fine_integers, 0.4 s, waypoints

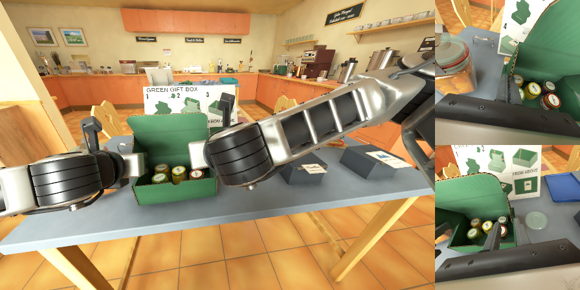R 449 -73 987, 87 1 -48, 4 -100 5, 28. L 505 129 946, 88 -7 -47, -9 -100 -1, 2. Base. Head -12 29. Camera 128 -19 1182, 85 -19 -49, -21 -98 0
44915,-7260,98712,26873,846,15850,2819,50479,12885,94631,26630,-1236,15974,219,0,0,0,-2142,5094

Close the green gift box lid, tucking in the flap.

46537,-6641,103722,27322,5526,14755,3645,50516,12922,94520,26640,-1157,15939,3,12,-1,0,-2140,5094
